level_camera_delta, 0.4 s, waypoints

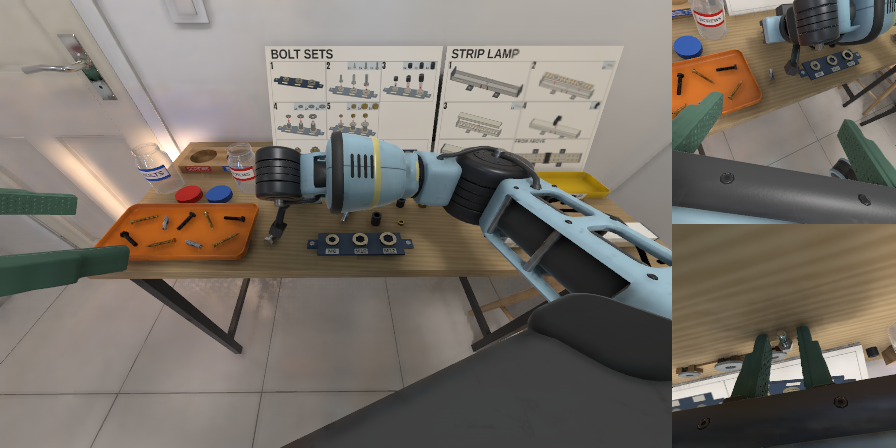R -80 362 414, 3 76 65, -100 -2 7, 25. L -230 152 131, 45 64 62, 82 -3 -57, 110. Base. Head -20 48. Camera 1177, 0 74 67, 100 0 0

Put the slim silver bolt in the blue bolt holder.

R500500500500500500481 L500500500
